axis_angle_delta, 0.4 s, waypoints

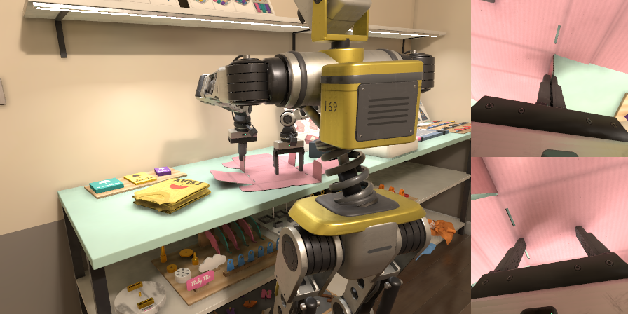R 497 -86 15, 0 0 -100, -1 100 0, 95. L 596 79 62, 15 0 -99, 1 100 1, 2. Base. Camera -636 446 387, 94 -26 -24, -27 -96 -4

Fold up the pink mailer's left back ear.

right position: -0.1 0.0 -1.2; rotation: -0.38 0.90 0.23 0.1; gripper: 9.5
left position: -1.3 -0.1 0.4; rotation: 0.03 -1.00 0.01 14.0; gripper: 0.0
base: 0.0 0.0 0.0
